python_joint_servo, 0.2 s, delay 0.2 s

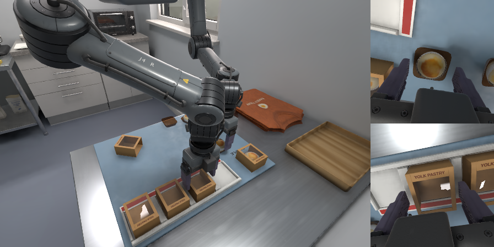R joints 57 28 -89 70 -65 -22 141, 478 -186 67, 0 0 -100, -24 -97 0, 84. L joints 10 -4 -29 76 -25 -86 -48, 419 12 57, 0 1 -100, -98 21 0, 74. Torso joints 603. Base. Camera 688 -473 532, -55 58 -59, 72 69 1
right.servo_j([0.988, 0.485, -1.560, 1.226, -1.128, -0.387, 2.468])
right.gripper.move(0.084)
left.servo_j([0.180, -0.063, -0.508, 1.324, -0.438, -1.507, -0.838])
left.gripper.move(0.074)
torso.move(0.603)
base.move(0.000, 0.000, 0.000)

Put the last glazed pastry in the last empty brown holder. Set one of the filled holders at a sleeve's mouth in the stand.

right.servo_j([1.028, 0.452, -1.646, 1.472, -1.190, -0.453, 2.246])
right.gripper.move(0.073)
left.servo_j([-0.036, -0.003, -0.364, 1.637, -0.461, -1.607, -0.816])
torso.move(0.602)
